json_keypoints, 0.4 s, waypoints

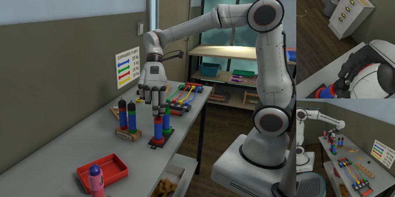R 429 202 158, -1 1 -100, -62 79 1, 27, tips 22 42 176, 34 90 178, 9 91 177, -15 61 79, -31 59 72. Base. Camera -74 828 567, 61 -68 -41, -75 -66 -1
{"arm": {"points": [430.0, 200.1, 277.8, 443.8, 183.1, 157.5, 414.8, 220.0, 158.1], "thumb": [21.8, 42.3, 176.5], "index": [34.0, 90.1, 177.6], "middle": [8.8, 91.1, 177.4], "ring": [-14.7, 60.7, 79.4], "little": [-31.1, 59.3, 72.2]}, "base": [0.0, 0.0, 0.000]}

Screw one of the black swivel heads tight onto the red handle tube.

{"arm": {"points": [430.2, 200.7, 270.0, 439.6, 189.6, 149.8, 419.7, 215.0, 150.2], "thumb": [22.8, 51.0, 174.4], "index": [33.2, 84.9, 176.1], "middle": [8.6, 86.8, 176.7], "ring": [-14.7, 60.8, 79.3], "little": [-30.4, 59.2, 72.2]}, "base": [-0.1, 0.0, 0.000]}
